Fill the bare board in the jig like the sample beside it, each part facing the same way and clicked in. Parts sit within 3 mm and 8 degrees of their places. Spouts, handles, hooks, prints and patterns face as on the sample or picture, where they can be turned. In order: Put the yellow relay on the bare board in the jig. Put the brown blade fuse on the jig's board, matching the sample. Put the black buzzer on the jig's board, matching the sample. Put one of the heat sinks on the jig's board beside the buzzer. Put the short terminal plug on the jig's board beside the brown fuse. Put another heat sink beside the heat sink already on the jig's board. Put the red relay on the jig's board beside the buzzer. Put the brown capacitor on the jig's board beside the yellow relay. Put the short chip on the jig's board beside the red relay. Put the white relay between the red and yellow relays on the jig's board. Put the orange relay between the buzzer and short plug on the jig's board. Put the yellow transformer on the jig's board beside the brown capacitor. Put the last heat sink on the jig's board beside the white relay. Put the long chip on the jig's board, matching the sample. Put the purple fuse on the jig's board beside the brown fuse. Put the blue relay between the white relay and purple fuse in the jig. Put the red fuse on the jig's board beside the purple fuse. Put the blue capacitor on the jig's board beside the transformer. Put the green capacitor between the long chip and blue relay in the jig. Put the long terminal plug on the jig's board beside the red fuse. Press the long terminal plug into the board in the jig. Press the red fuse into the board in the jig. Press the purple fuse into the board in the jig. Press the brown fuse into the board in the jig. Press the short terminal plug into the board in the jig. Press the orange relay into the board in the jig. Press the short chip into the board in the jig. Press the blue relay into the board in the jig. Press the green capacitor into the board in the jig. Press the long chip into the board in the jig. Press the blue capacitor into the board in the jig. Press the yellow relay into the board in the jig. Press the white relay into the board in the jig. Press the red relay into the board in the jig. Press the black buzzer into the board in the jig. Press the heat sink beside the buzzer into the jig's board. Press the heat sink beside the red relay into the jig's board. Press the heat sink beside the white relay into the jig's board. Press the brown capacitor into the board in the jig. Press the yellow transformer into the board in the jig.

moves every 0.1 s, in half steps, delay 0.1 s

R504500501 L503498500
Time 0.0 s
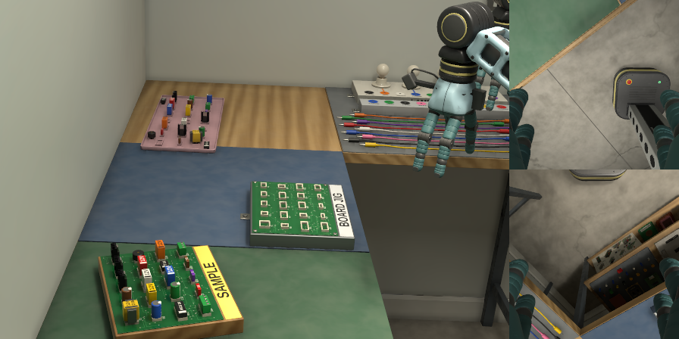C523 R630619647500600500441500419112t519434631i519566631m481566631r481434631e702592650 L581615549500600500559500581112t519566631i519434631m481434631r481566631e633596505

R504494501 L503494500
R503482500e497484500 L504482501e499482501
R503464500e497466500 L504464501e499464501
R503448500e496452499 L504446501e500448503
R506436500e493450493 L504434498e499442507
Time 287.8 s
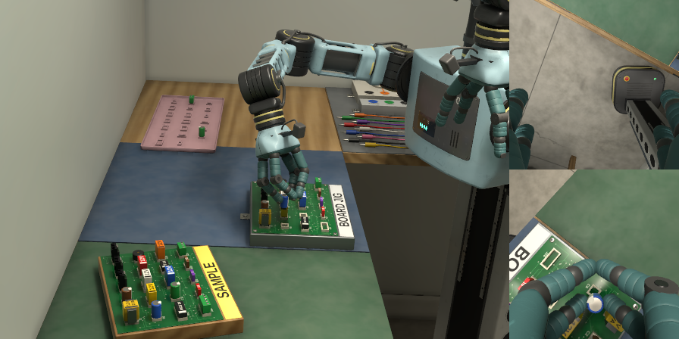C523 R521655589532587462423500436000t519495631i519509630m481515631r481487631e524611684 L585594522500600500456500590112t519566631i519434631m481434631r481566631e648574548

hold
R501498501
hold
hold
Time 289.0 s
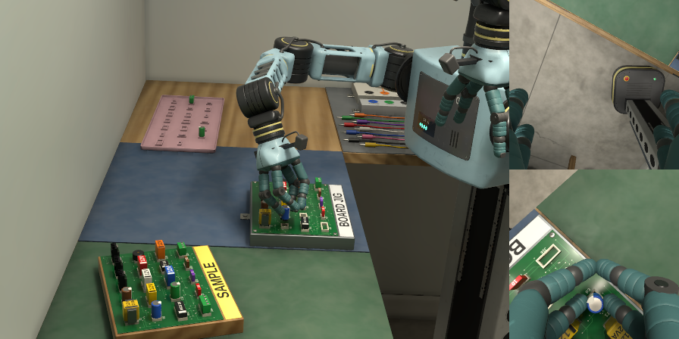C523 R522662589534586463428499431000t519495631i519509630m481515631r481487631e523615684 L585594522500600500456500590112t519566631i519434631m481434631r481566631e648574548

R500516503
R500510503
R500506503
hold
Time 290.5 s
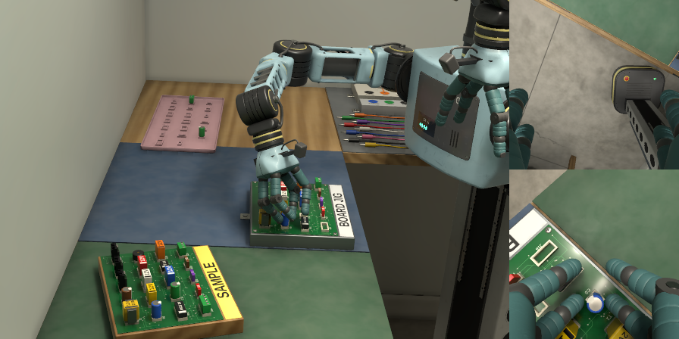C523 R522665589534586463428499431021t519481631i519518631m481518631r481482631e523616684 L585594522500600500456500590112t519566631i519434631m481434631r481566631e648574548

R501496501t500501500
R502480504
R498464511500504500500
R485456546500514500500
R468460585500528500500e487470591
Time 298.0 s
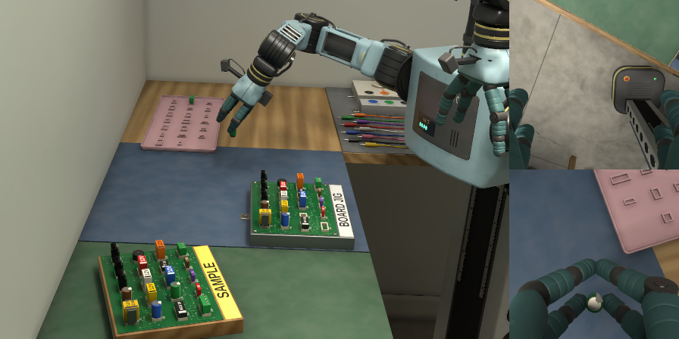C523 R489654680454586520539500592000t519495630i519508630m481514631r481486631e533612741 L585594523500600500456500590112t519566631i519434631m481434631r481566631e648574548

R537498436497548500500e454472408
R537500436497548500500e464462407
R537500436500548500500e472452403
R537498436500550500500e482446402
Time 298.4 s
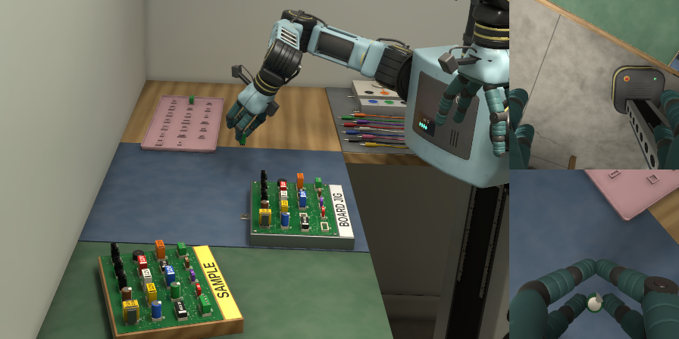C523 R495654669461586532564500577000t519495630i519508630m481514631r481486631e526606725 L585594522500600500456500590112t519566631i519434631m481434631r481566631e648574547

R537498436500550500500e490446401
R537498436499550501500e498450402
R537498436500550500500e506450402
R537498436499550499500e513452403
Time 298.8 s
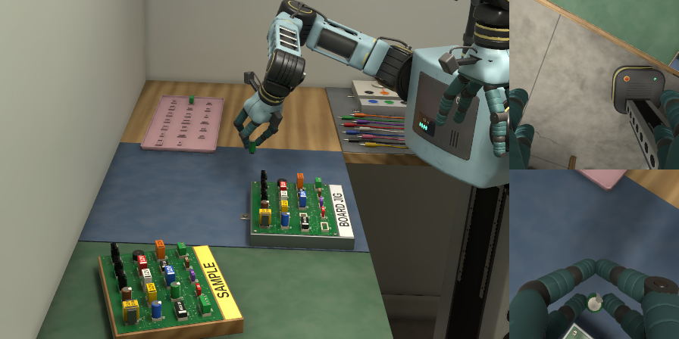C523 R502654658472586543584500554000t519495630i519508630m481514631r481486631e525597708 L585594522500600500456500590112t519566631i519434631m481434631r481566631e648574548

R537498436497550500500e516462406
R538498435499548501500e515480413
R538500435499548501500e518486413
R537500436500548500500e519494417
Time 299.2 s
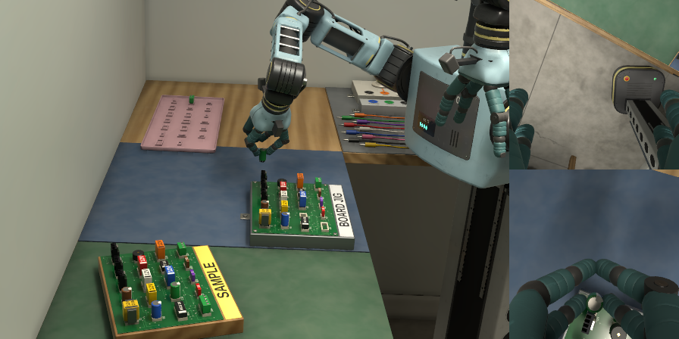C523 R509654646486586549596500527000t519495630i519508630m481514631r481486631e528592692 L585594522500600500456500590112t519566631i519434631m481434631r481566631e648574547

R537500436497550500500e517502423
R538500435497550500500
R538500435497548500500
R538500435500548500500
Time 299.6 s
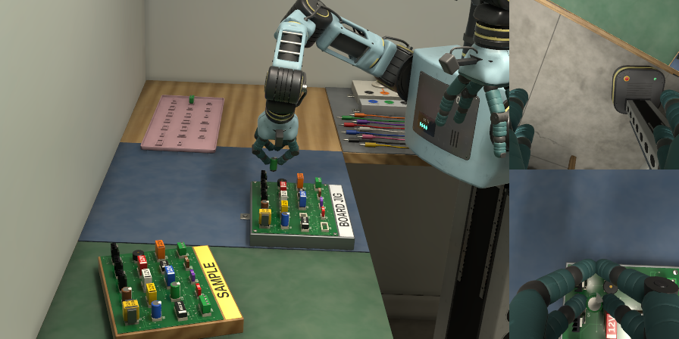C523 R515654636499586551600501501000t519495630i519508630m481514631r481486631e531592682 L585594522500600500456500590112t519566631i519434631m481434631r481566631e648574547

R537500436500548500500
R538500435500550500500
R537500433497550500500
R537502433497550500500
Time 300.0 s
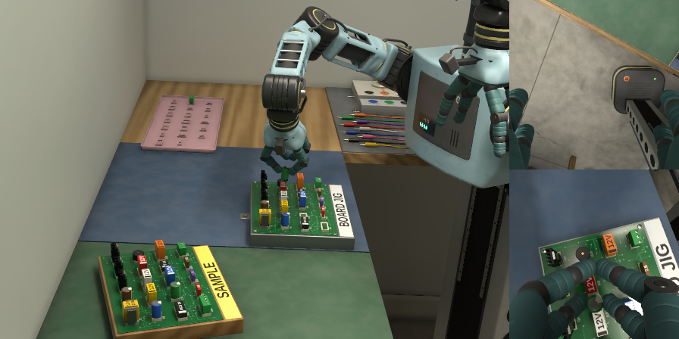C523 R522654623516586549595501468000t519495630i519508630m481514631r481486631e535597668 L585594522500600500456500590112t519566631i519434631m481434631r481566631e648574547

R537506433497548500500
R537508436500548500500
R533508446500540500500
R525508458500532500500
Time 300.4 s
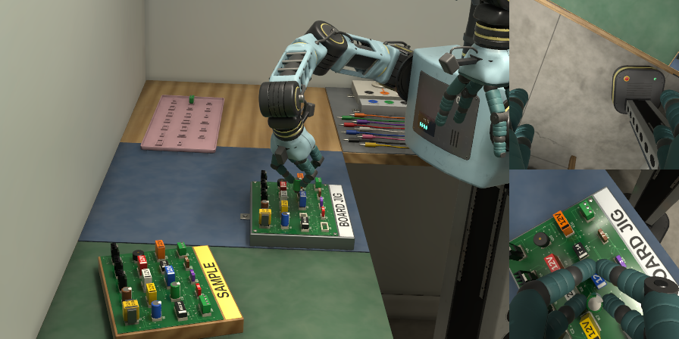C523 R528655612527586542583501445000t519495630i519508630m481514631r481486631e538602661 L585594522500600500456500590112t519566631i519434631m481434631r481566631e648574547

R516504477497520500500
hold
hold
hold
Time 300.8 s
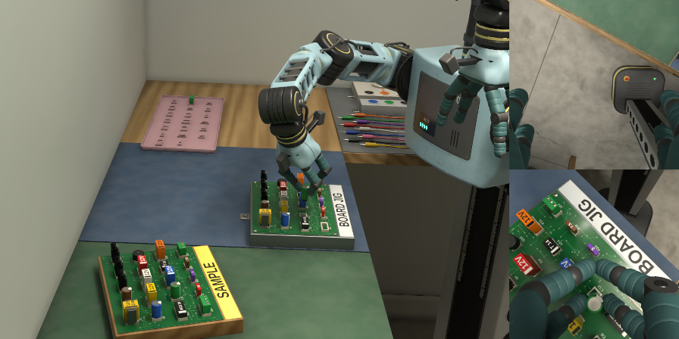C523 R531656606533586538574500433000t519495630i519508630m481514631r481486631e540605657 L585594522500600500456500590112t519566631i519434631m481434631r481566631e648574548

R500500503
hold
hold
hold
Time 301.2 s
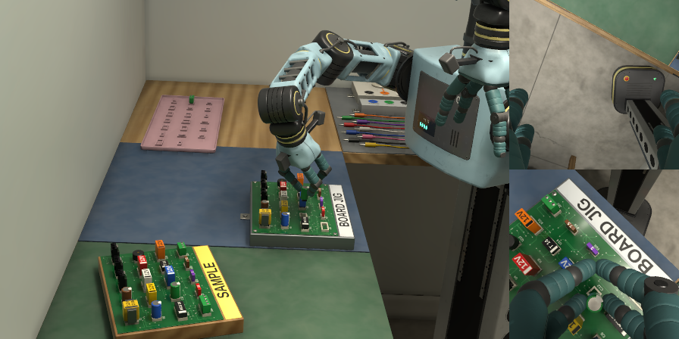C523 R531656606534587537574500433000t519495630i519508630m481514631r481486631e540605657 L585594522500600500456500590112t519566631i519434631m481434631r481566631e648574547

hold
hold
R502500507
R502500510
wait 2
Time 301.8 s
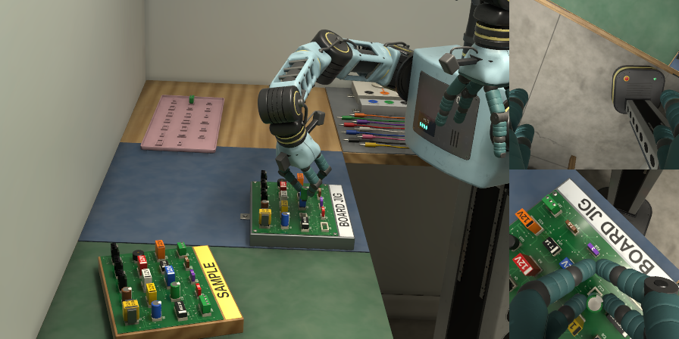C523 R531656606533587537574500433000t519495630i519508630m481514631r481486631e540605658 L585594522500600500456500590112t519566631i519434631m481434631r481566631e648574547

hold
hold
R501510501500506500500
R504522501500512500500
R503538503
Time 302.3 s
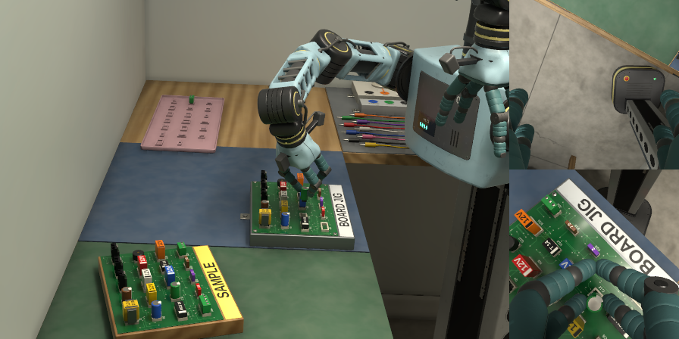C523 R531658606535586537572500431000t519495630i519508630m481514631r481486631e539605658 L585594522500600500456500590112t519566631i519434631m481434631r481566631e648574547

R503544503t500501499i500497499
R502538504
R503526503
R500514503
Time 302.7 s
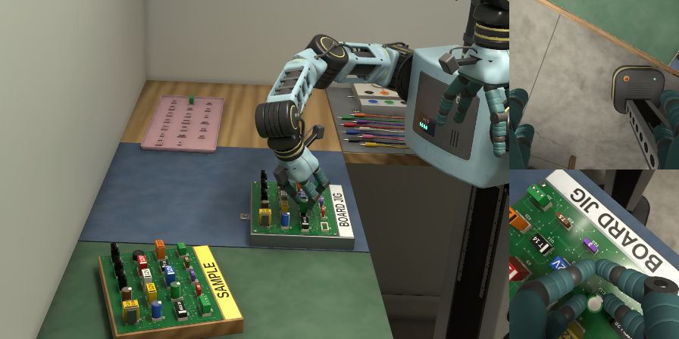C523 R532664606536586536570500429000t519495630i519508630m481514631r481486631e538608658 L585594522500600500456500590112t519566631i519434631m481434631r481566631e648574547

R500508503
hold
R502502504
Ri500497499
